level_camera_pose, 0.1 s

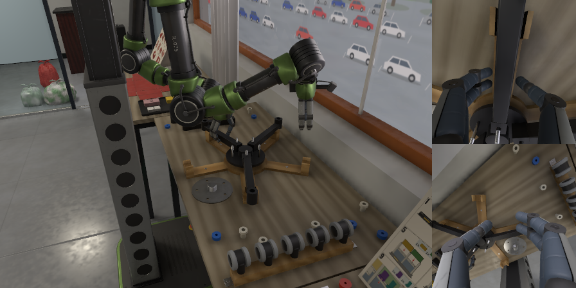R 265 448 902, 11 99 4, -20 6 -98, 40, tips 0 -29 145, 12 28 147, -12 28 146. L 7 682 1239, -5 100 -2, 81 5 59, 39, tips 0 29 145, 12 -28 147, -12 -28 147. Base. Camera 740, -2 50 86, 100 3 0
R566612476511599504480506402040t500500500i500500500m500500500 L502670560495600498581505559039t500500500i500500500m500500500 B500500500

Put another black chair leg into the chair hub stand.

R566612476511599504480506402039i500501500 L502666560495600498581505559040
